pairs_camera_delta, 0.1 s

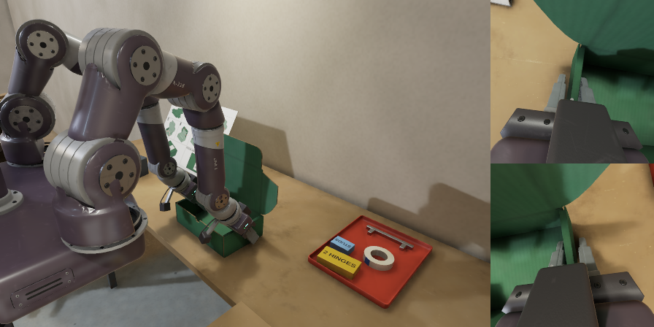R 12 207 924, 40 59 70, 69 31 -66, 25. L -143 135 1072, 42 58 70, 68 30 -66, 25. Base. Camera 1396, 2 -91 -41

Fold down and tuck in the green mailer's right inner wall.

R: position x=+3 y=-20 z=-6 rotation rx=+1.4 ry=+0.7 rz=-1.4 grip=+4 | L: position x=+0 y=-17 z=-6 rotation rx=+0.7 ry=+0.8 rz=-0.8 grip=+2 | base forward=+0 left=+0 turn_left=+0.0
